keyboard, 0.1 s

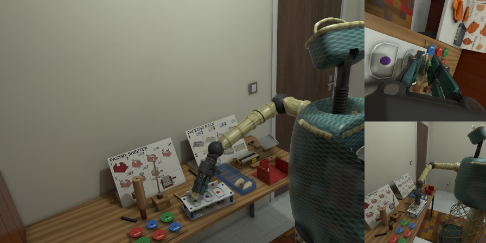R -16 894 1200, -50 72 -49, -68 -67 -30, 22. Base. Camera 1046, -4 39 92, 99 11 0

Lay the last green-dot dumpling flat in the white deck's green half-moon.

> f7 x1
